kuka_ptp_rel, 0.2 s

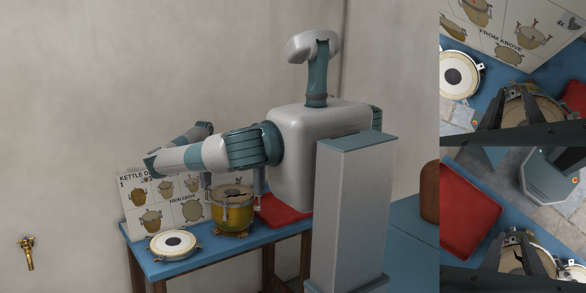R joints 85 29 -103 120 -101 79 -116, 482 -90 212, -1 0 -100, -47 88 0, 34. L joints 68 20 -72 85 -111 98 93, 656 82 211, 0 0 -100, 54 -84 0, 34. Torso joints 827. Base. Camera -806 794 950, 83 -45 -33, -48 -88 -3

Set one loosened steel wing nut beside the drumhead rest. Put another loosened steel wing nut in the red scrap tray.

R: PTP_REL {A1 0.85, A2 1.15, A3 0.32, A4 1.31, A5 0.18, A6 0.67, A7 1.24}
R: GRIP(24.7)
L: PTP_REL {A1 0.28, A2 0.70, A3 0.38, A4 1.78, A5 0.09, A6 0.91, A7 2.43}
L: GRIP(24.9)
